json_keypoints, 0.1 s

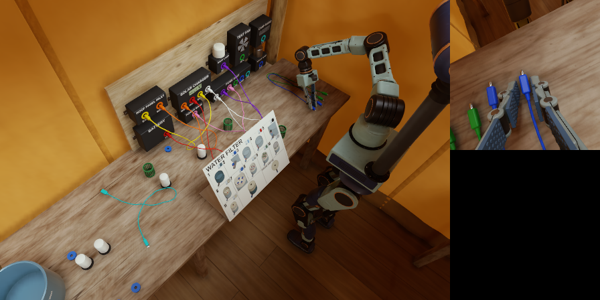R 378 -219 24, -53 12 -84, 22 97 0, 20. Base. Camera -56 939 1229, 39 -41 -82, -72 -69 1
{"arm": {"points": [442.2, -234.3, 124.8, 373.9, -239.1, 24.2, 382.9, -199.7, 24.3]}, "base": [0.0, 0.0, 0.000]}

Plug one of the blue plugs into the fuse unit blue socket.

{"arm": {"points": [442.1, -234.3, 124.7, 376.1, -229.3, 24.1, 380.7, -209.5, 24.1]}}
